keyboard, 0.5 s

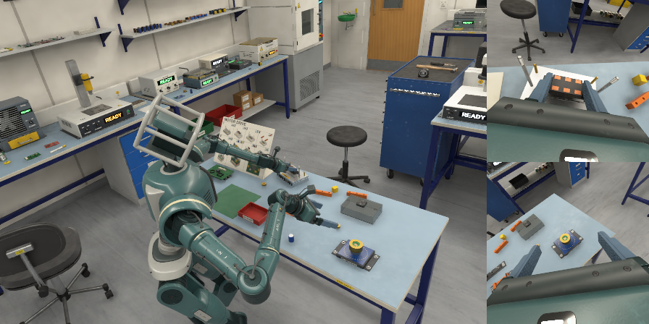R 204 812 975, 79 57 21, 26 0 -97, 110. L 155 1027 1678, 76 51 41, 48 0 -88, 57. Base. Camera 1883, -6 50 87, 99 12 0

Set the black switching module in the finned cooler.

L> f9 w2 q1 x6
